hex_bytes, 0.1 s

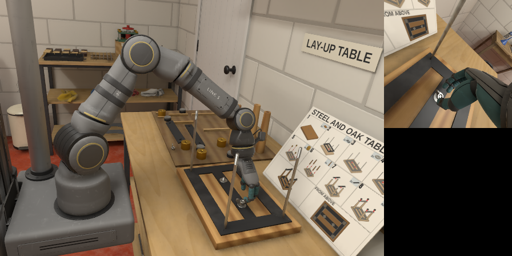R 200 494 698, 0 96 29, 28 28 -92, 23, tips 13 22 105, 20 57 105, 5 57 105. Base. Camera 571, 4 40 92, 100 -9 0

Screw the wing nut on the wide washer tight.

8027F680784073454AB62800800800800800800800800800800800800
